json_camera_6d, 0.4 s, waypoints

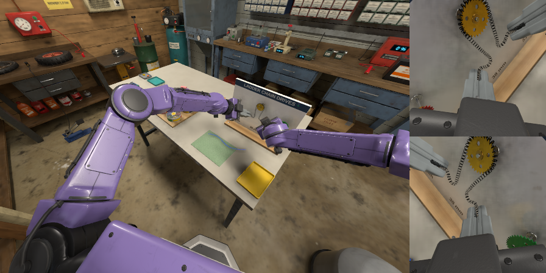R 286 -61 647, 23 -29 93, 81 -48 -35, 4. L 213 -113 694, 83 13 54, -8 99 -12, 4. Base. Camera 1394, 0 -67 -74
{"right": {"position": [0.286, -0.061, 0.647], "rotation": [-0.548, -0.827, -0.126, 0.805, -0.481, -0.346], "gripper": 0.004}, "left": {"position": [0.213, -0.113, 0.694], "rotation": [0.552, -0.052, -0.832, -0.082, 0.990, -0.116], "gripper": 0.004}, "base": [0.000, 0.000, 0.000]}

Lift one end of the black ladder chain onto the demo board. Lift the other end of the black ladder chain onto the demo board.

{"right": {"position": [0.281, -0.045, 0.671], "rotation": [-0.514, -0.834, -0.198, 0.835, -0.435, -0.336], "gripper": 0.004}, "left": {"position": [0.217, -0.091, 0.712], "rotation": [0.512, -0.111, -0.852, -0.050, 0.986, -0.159], "gripper": 0.004}, "base": [0.000, 0.000, 0.000]}
